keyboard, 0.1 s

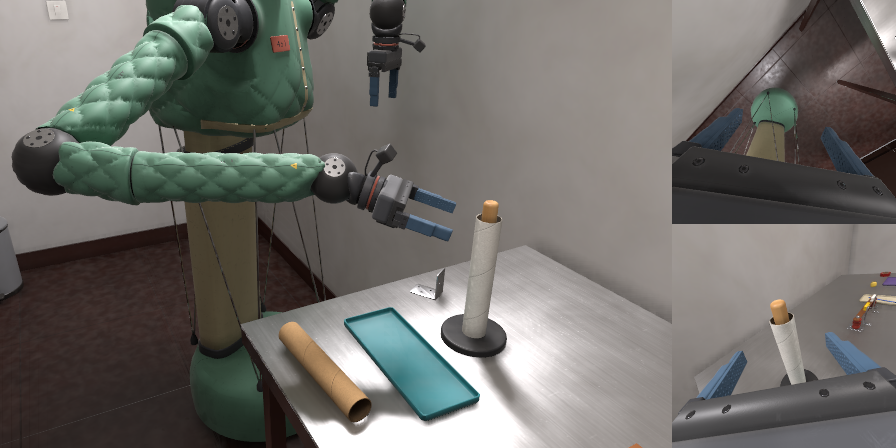R 193 382 860, 94 26 -24, -24 0 -97, 110. L 127 291 1431, 0 100 0, -47 0 -88, 110. Camera 616, 0 42 91, 100 -1 0

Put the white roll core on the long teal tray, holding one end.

-
